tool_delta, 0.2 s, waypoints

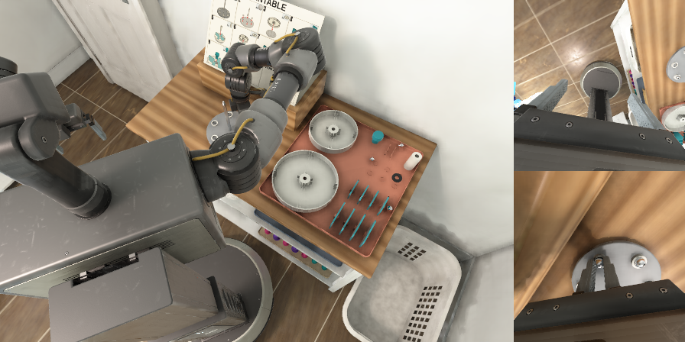R -107 970 726, 0 100 0, 30 0 -95, 15. L -531 691 455, 0 100 0, 94 0 35, 110. Base. Camera 1003, -5 89 45, 100 6 0

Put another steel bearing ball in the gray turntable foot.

R500500501500500500517 L500500500 B500500500
